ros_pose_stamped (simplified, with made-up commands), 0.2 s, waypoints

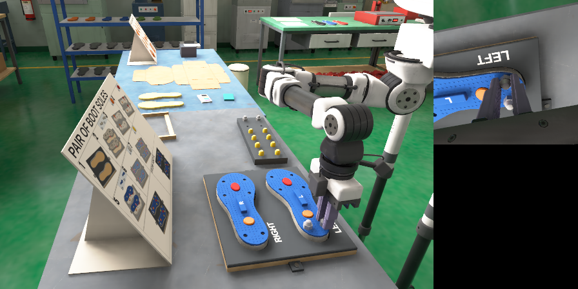R 524 375 52, 0 -1 -100, -26 97 -1, 16. Base. Camera 743 902 510, 2 -88 -48, -100 -3 2
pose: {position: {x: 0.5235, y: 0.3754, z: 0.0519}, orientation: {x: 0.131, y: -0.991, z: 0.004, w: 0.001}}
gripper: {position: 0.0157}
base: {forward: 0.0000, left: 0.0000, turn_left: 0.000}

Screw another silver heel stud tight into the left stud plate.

pose: {position: {x: 0.5236, y: 0.3754, z: 0.0518}, orientation: {x: -0.138, y: -0.990, z: 0.000, w: -0.001}}
gripper: {position: 0.0000}
base: {forward: 0.0002, left: -0.0001, turn_left: 0.000}
